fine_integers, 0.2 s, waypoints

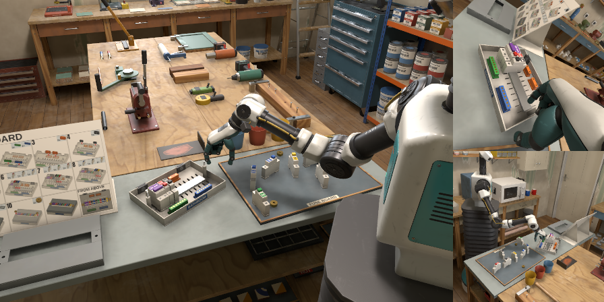R 552 -370 110, -1 5 -100, 94 33 0, 37, tips 15 11 124, 15 82 125, 7 44 74, -10 40 66, -22 39 59. Base. Camera 136 598 812, 32 -79 -53, -93 -37 -1
55231,-36997,11022,-17975,-25284,-459,3721,1493,1075,12444,1506,8206,12489,661,4385,7401,-982,4017,6607,-2158,3941,5944,0,0,0

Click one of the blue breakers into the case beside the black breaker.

50468,-41160,11126,-14517,-27402,-262,3693,1520,1021,12444,1507,8221,12490,662,4391,7407,-988,4013,6573,-2117,3937,5884,19,7,4
